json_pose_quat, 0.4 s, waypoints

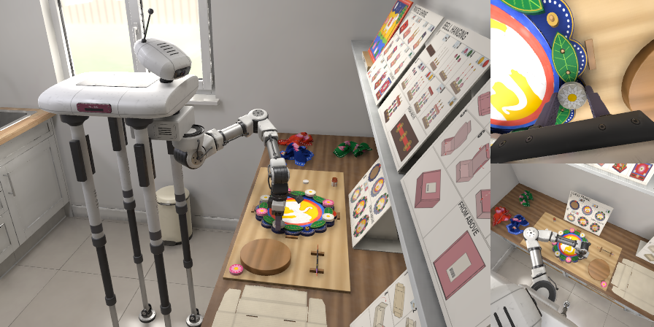R 618 -56 45, 0 0 -100, 1 -100 0, 49. Base. Camera 774 -1497 1005, -18 89 -43, 98 19 -2
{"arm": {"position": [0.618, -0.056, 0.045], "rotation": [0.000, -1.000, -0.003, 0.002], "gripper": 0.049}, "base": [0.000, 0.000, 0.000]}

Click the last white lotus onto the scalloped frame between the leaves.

{"arm": {"rotation": [0.001, -1.000, -0.003, 0.002], "gripper": 0.062}}
